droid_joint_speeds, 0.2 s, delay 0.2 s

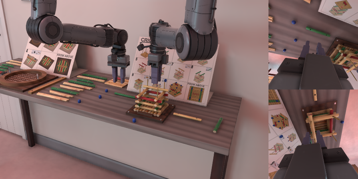R joints -3 3 -40 95 11 -91 119, 326 -22 136, 0 0 -100, -100 -1 0, 24. L joints -13 3 -13 97 -3 -83 23, 340 176 95, 1 0 -100, 13 -99 0, 28. Torso joints 650. Base. Camera -629 -400 501, 83 42 -38, 46 -89 1

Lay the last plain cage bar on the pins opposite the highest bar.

[-0.44, 0.10, 0.65, 0.37, -0.61, 0.07, 0.03, 0.70, 0.11, -0.12, -0.05, -0.25, 0.58, 0.12, 0.65, 0.70, 0.001, 0.000, 0.000, 0.00]
